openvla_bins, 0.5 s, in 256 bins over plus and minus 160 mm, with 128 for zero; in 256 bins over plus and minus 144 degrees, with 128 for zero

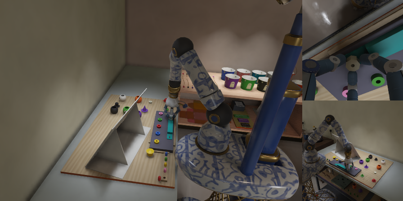R 129 107 1369, -5 88 47, -92 14 -36, 28, tips 0 -22 146, 19 11 147, -19 10 146. Base. Camera 787, 6 -88 -47

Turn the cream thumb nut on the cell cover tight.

128 129 128 130 106 116 35 128 132 128 124 125 127 132 126 128 128 128 128
